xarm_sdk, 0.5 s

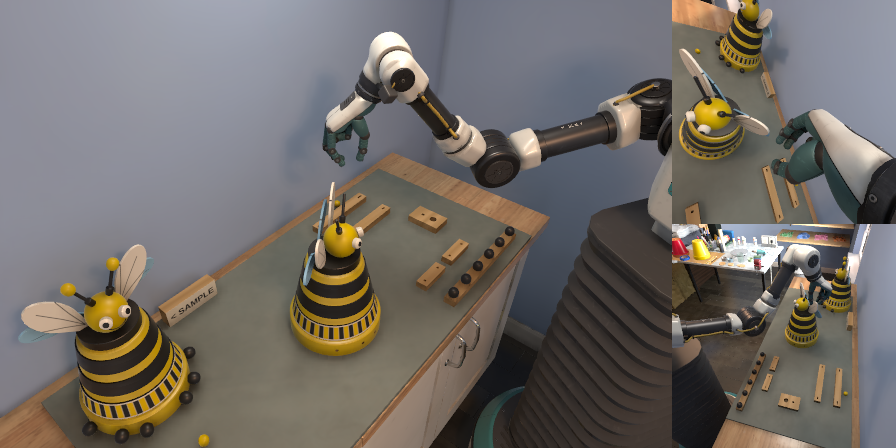R 602 -365 373, -14 4 -99, 94 -30 -15, 23, tips 15 28 124, 24 66 125, 6 66 125, -10 40 66, -21 39 60. Base. Camera 924 480 928, -25 -73 -63, -94 33 -1
arm.set_servo_cartesian([601.8, -364.9, 373.0, -171.5, 0.3, 72.7])
arm.set_gripper_position(207)
arm.move_thumb(15.0, 27.6, 124.5)
arm.move_index(24.0, 65.8, 125.4)
arm.move_middle(6.0, 66.1, 125.1)
arm.move_ring(-10.3, 40.3, 65.7)
arm.move_little(-21.3, 39.2, 59.6)
base.move(0.0, 0.0, 0.0)

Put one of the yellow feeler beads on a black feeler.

arm.set_servo_cartesian([578.1, -463.4, 296.9, -172.9, -0.6, 78.3])
arm.set_gripper_position(208)
arm.move_thumb(14.7, 27.3, 124.4)
arm.move_index(23.3, 66.1, 125.5)
arm.move_middle(6.0, 66.6, 124.9)
arm.move_ring(-10.4, 40.4, 65.2)
arm.move_little(-21.0, 39.3, 59.4)
base.move(0.0, 0.1, 0.0)
